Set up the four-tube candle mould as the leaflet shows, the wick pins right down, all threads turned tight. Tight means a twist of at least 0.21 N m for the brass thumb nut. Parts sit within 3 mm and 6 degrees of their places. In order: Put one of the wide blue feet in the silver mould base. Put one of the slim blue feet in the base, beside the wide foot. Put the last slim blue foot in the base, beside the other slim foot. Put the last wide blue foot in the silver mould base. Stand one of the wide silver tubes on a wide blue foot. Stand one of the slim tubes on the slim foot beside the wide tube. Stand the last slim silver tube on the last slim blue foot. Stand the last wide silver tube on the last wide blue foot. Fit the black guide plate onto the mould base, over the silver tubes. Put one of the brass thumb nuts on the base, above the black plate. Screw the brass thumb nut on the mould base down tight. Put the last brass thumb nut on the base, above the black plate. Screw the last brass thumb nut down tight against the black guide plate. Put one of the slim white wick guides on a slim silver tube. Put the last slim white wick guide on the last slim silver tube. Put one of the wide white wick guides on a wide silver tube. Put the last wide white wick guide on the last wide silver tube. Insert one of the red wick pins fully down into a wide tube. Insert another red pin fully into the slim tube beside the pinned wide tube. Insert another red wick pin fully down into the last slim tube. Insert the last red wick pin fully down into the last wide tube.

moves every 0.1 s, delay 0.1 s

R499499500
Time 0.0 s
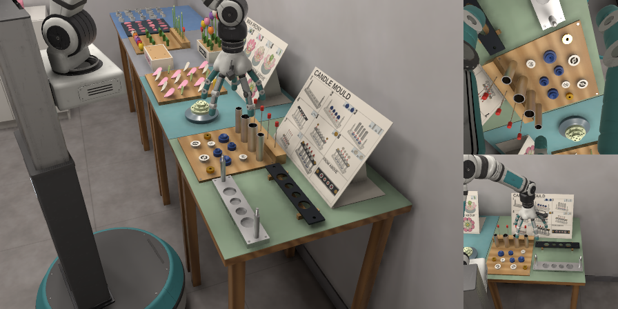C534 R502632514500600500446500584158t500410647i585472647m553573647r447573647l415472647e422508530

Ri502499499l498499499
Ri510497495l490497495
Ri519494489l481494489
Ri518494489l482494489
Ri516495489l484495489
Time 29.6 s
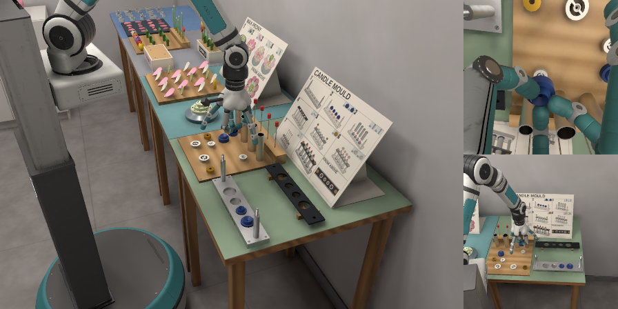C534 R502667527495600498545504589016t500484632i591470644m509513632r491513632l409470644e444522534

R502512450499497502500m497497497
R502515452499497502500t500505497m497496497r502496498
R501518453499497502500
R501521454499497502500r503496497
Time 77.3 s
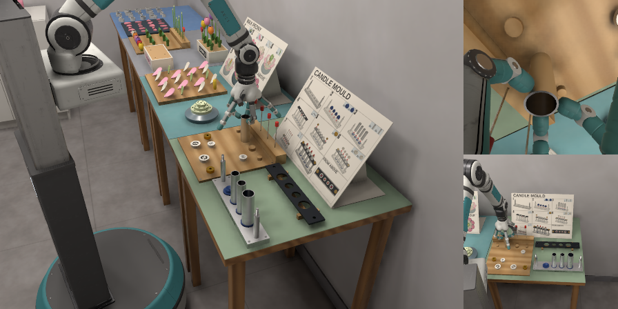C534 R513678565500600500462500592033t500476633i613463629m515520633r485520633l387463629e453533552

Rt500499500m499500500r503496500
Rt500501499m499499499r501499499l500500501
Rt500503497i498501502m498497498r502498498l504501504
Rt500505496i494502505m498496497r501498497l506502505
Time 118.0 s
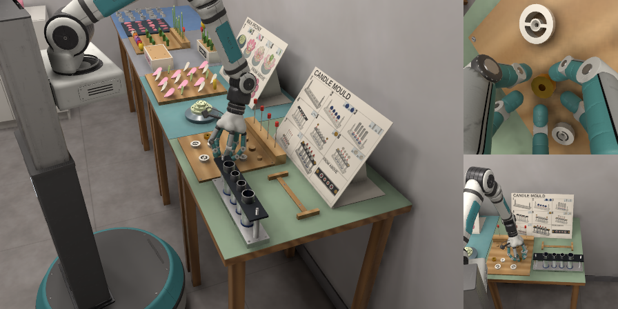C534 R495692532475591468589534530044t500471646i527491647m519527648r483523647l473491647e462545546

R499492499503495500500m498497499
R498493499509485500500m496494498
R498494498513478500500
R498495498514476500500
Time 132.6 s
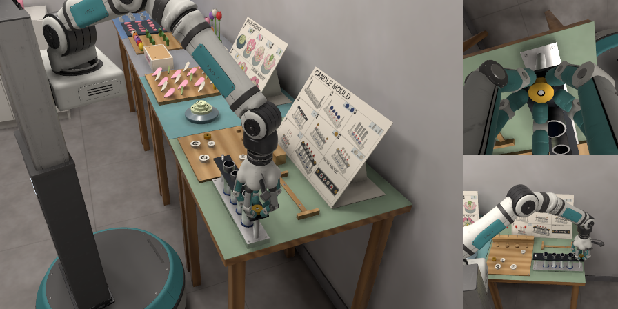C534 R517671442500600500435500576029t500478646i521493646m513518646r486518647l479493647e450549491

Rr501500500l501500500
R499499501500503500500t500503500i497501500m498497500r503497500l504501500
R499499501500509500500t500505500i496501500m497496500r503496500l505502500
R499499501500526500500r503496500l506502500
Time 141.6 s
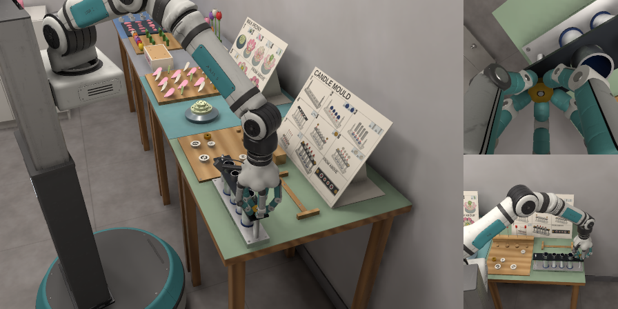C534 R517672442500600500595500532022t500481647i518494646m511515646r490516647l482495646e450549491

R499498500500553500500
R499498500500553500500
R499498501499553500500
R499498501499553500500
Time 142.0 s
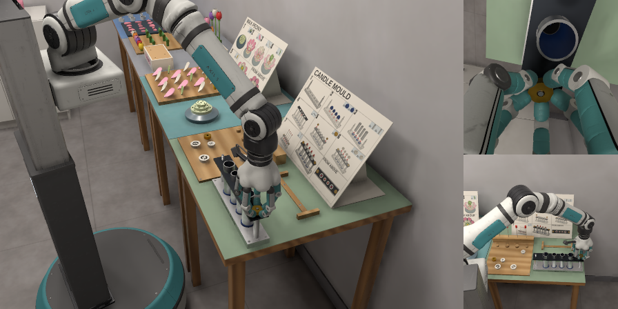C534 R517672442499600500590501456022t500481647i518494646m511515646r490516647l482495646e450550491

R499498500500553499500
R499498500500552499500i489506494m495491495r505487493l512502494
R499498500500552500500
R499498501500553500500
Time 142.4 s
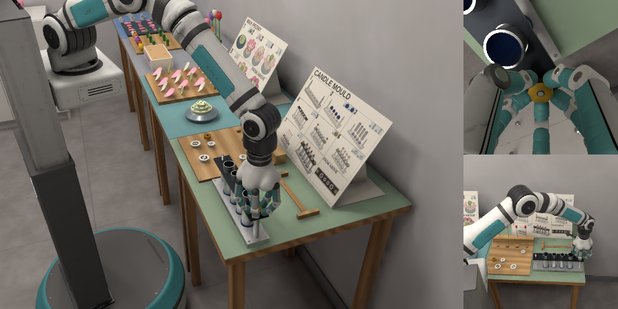C534 R517672442500600500532500405022t500481647i518494646m511515646r490516647l482494646e450549491

R499498501500553500500
R499498501500553500500
R499498500500553500500
R499498500500552500500
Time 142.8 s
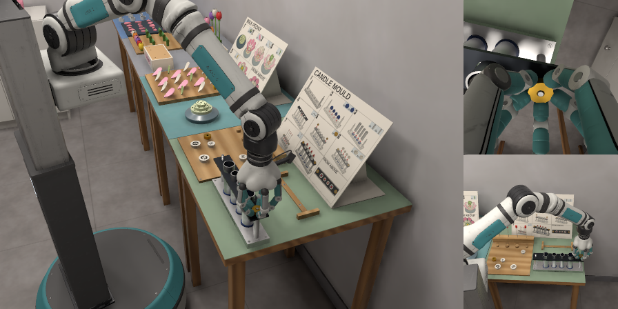C534 R517672442500600500455500411022t500481647i518494646m511515646r489516647l482494646e450549491

R499497501500552500500
R499497501500553500500
R499498501499553500500m496490495
R499498501499553500500
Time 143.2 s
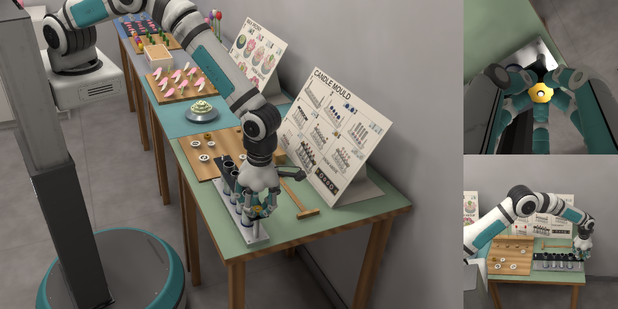C534 R517672442500600501405500469022t500481647i518494646m511516646r489516647l482494646e450549491

R499497500500553500500
R499497500500539500500
R499498500500518500500
hold
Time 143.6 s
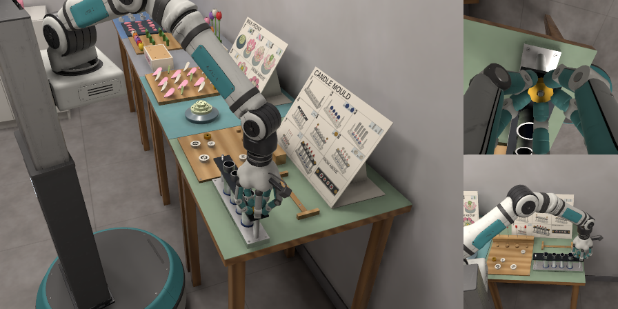C534 R517672442500600500408500539022t500481647i518494646m511515646r489516647l482494646e450549491

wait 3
R499497501
R499496501
hold
hold
R499496500t500507497i492503496m498493497r503491496l508502496
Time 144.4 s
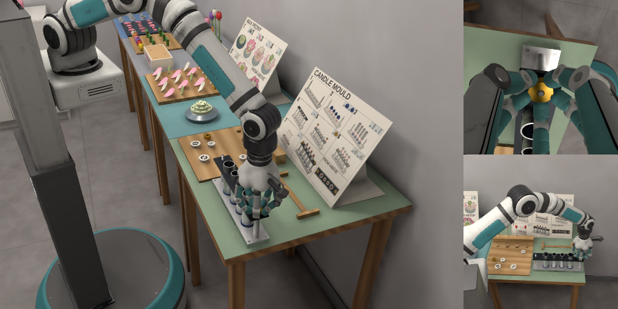C534 R517672442500600500409500542022t500481647i518494647m511515646r489516647l482494646e450549491

R499495500t500502499i497501499m499498499r501497499l502501499
R499492500t500499500i501500500m500501500r500501500l499500500
R499491501500496500500
R499493501500478500500i501500499m501500499r500500499
R499499501500458500500t500497500i503499500m502502500r498502500l497499500
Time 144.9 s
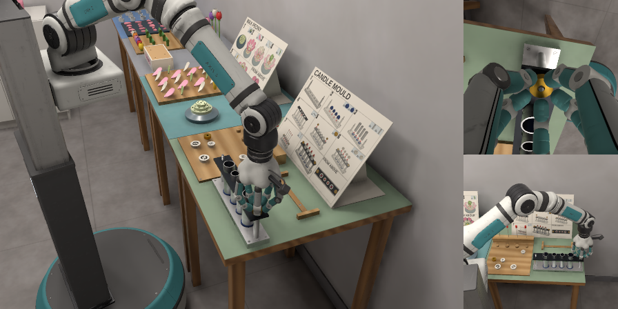C534 R517669442500600500407500536024t500480647i518494647m511516646r489516647l482494646e449548491

R499500500500449500500t500498500r498502500
R499500501500447500500
R498499501500447500500
R498499501500447500500
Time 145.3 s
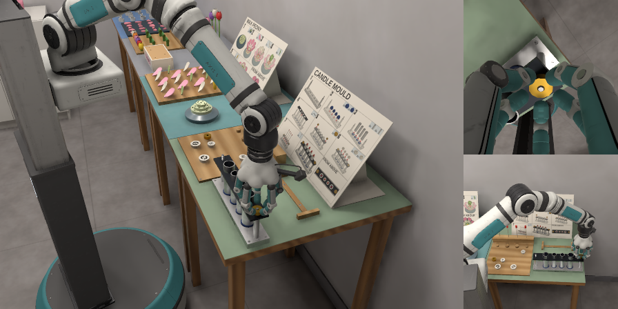C534 R517669442500600500407500462029t500478647i521493647m513518646r487518647l479493647e450548491

R499499500500447500500
R499499500500447500500
R499499500500447500500
R499499501500446500500
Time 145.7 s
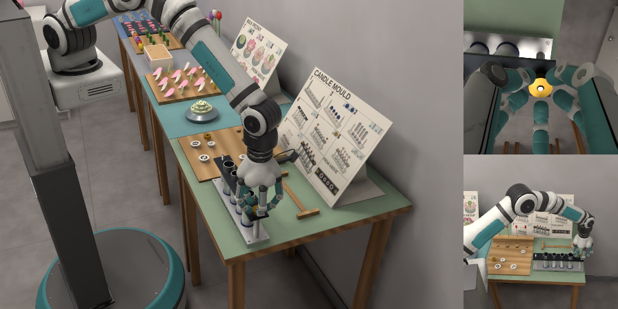C534 R517669442500600500462500408029t500478647i521493647m513518646r487518647l479493647e449548491

R499499501500446500500
R499499501500447500500
R499499500500447500500
R499498500500447500500
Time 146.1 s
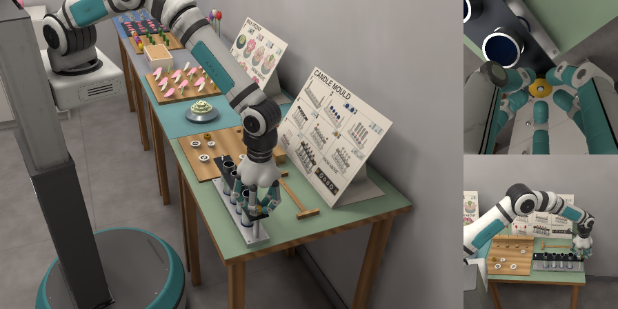C534 R517669442500600500540500408029t500478647i521493647m513518646r487518647l479493647e449548491

R499498500500447500500
R499499501500447500500
R499499501500447500500
R499499501500447500500
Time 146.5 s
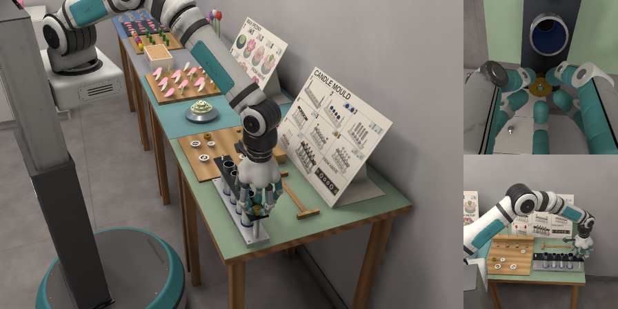C534 R517669442500600500594500465029t500478647i521493647m513518646r487518647l479493647e449548491

R499499500500447500500
R499499500500447500500
R499499500500447500500
R499499501500447500500
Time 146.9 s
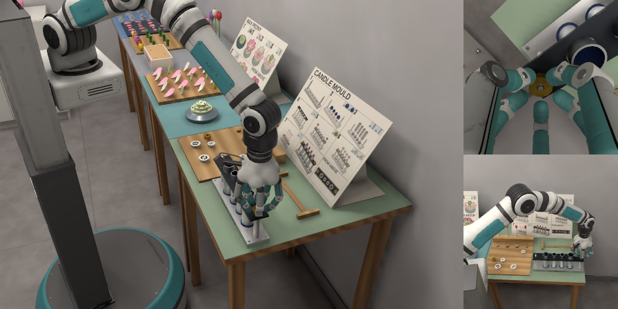C534 R517669442500600500591500542029t500478647i521493647m513518646r487518647l479493647e449548491

R499499501500447500500
R499499501500447500500
R499499500500447500500
R499499500500447500500
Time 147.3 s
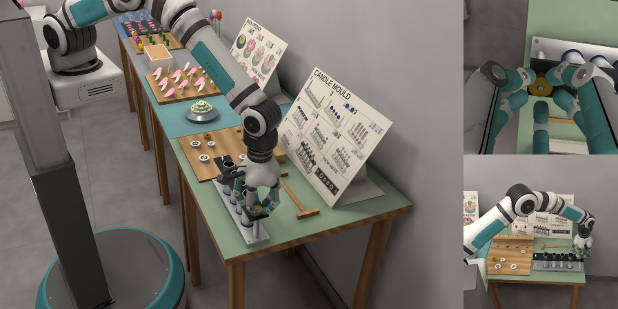C534 R517669442500600500533500594029t500478647i521493647m513518646r487518647l479493647e449548491

R499499501500446499500
R499499501500446499500
R499499500500447500500
R499501500500461500500
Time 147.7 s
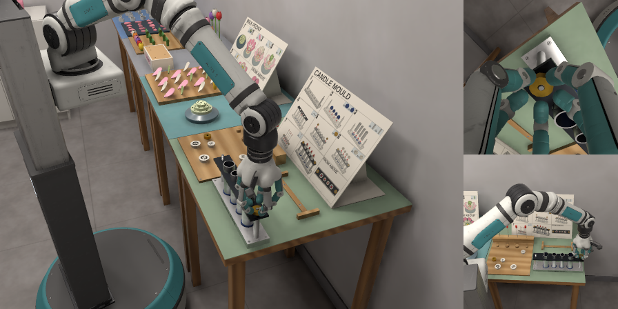C534 R517669442500600500455500589029t500478647i521493647m513518646r487518647l479493647e449548491

R499505501500482500500
R498505501
hold
hold
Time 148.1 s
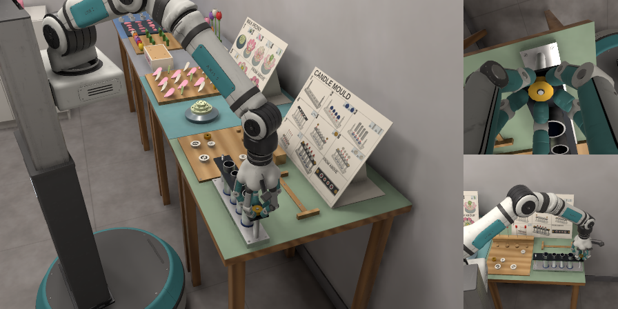C534 R517671442499600501434499575029t500478647i521493647m513518646r487518647l479493647e450549491

R499499500500501499500t500501500i499500500r500499500
R500499500500503499500t500505500i496501500m498498501r502496500l504501500
R499499500500509500500t500506500i495501500m498497501r503496500l505502500
R499499501500526500500t500506500i495502500m497496500r503496500
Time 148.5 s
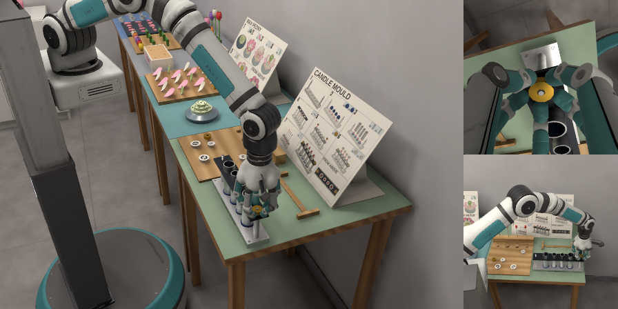C534 R517671442500600501437500577026t500480647i520494647m513518647r488517647l480493647e450549491

R499499501499543500500t500502499i498501499m499498499r502498499l502501499
R499499501500551500500t500505497i493503496m495495496r504494496l506501496
R499499501500553500500t500508495i489504493m492491493r506490493l511503494
R499499501500553500500t500510494i487505492m491490493r507489493l512503493
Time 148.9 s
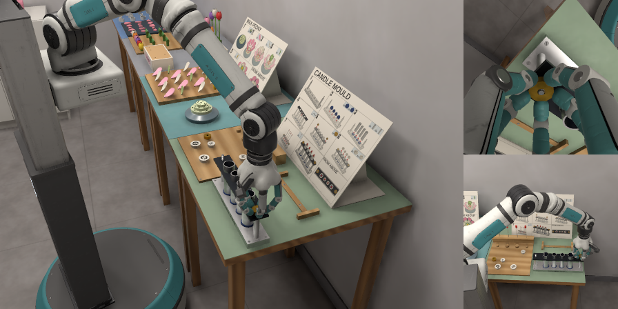C534 R517671442500600500495500600023t500481647i519494647m513516647r489516647l481494647e450549491

R499498501500552500500
R499498501500553500500i488504494
R499498501500553500500
R499498501500553500500
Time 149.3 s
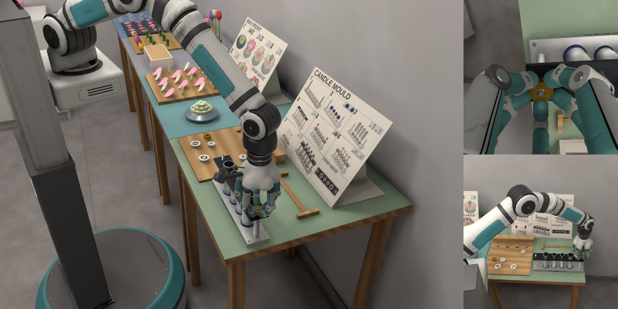C534 R517672442500600500568500574022t500482646i518494646m512516646r489515646l482494646e450549491

R500498501500553500500
R500498501500553500500
R500498501500552500500
R500498501500552500500
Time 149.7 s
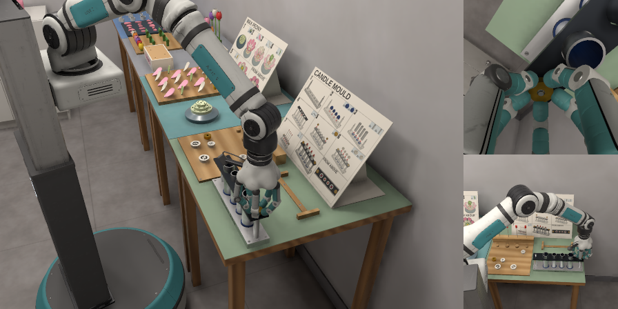C534 R517672442500600500600500504022t500482646i518494646m512516646r489515646l482493646e450549491

R500498501500553500500
R500498500500553500500
R500498500500553500500
R500498500500553500500l511505495
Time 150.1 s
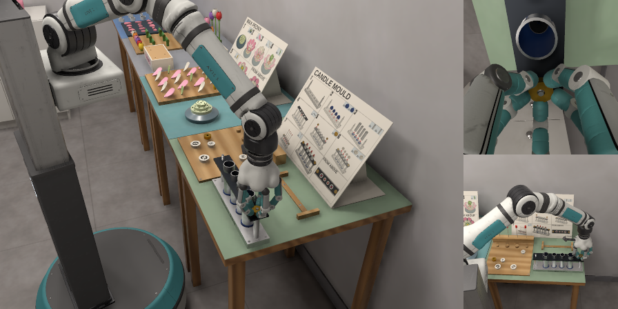C534 R517672442499600500573501432022t500482646i518494646m512516646r489515646l482493646e450550491

R500498500499553500500
R499498500499553500500
R499498500500553499500
R499498500500552499500
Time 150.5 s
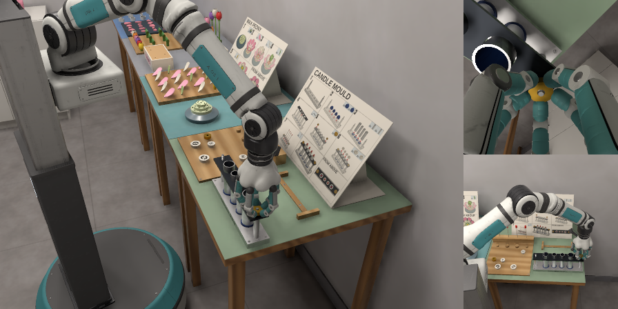C534 R517672442499600500503500400022t500482646i518494646m512516646r489515646l482494647e450550491

R499498500500552500500
R499498500500553500500
R499498500499553500500
R499497500499553500500
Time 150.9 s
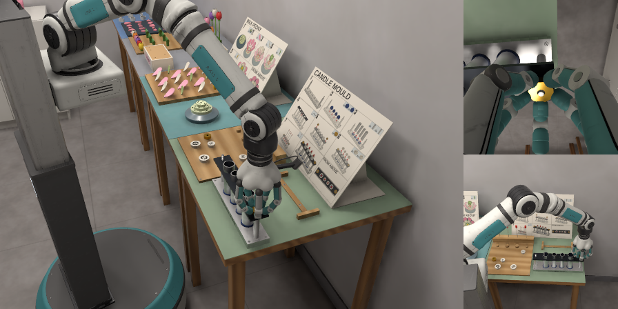C534 R517672442500600501431500428022t500482646i518494647m512516646r489515646l482494647e450550491

R499497500500553500500
R499498500500553500500
R499498501500553500500t500509496m491492495l511504494
R499497501499552500500
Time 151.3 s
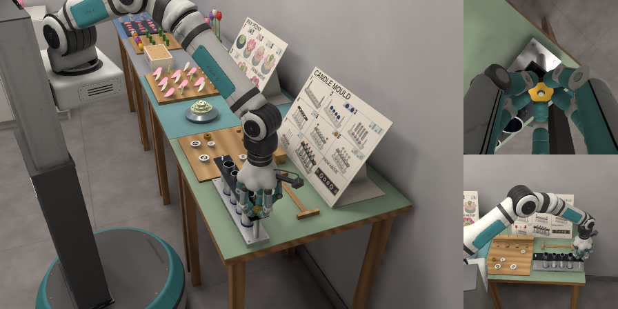C534 R517672442500600501400500498022t500482646i518494647m512516646r489515646l482494647e450550491

R499497500499539500500
R499498501500518500500
hold
hold
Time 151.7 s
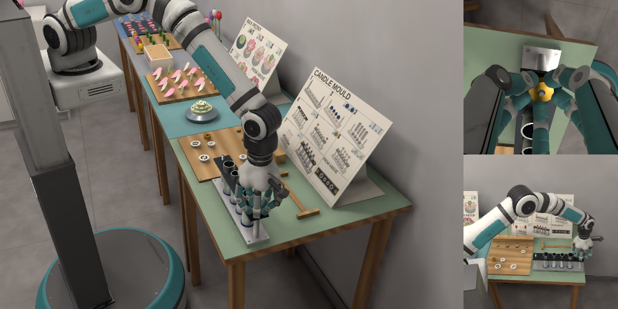C534 R517672442500600500409500542022t500482647i518494647m512516647r489515647l482494646e450549491

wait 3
Rm491491493
hold
hold
R499497502t500506497i491502496m494494496r504492496l508503496
R499496502t500502499i497501499m498498499r501498499l502501499
R499494501t500499500i500500499m500501500r500501500l499500500
R499492501500497499500i500500499r500501500
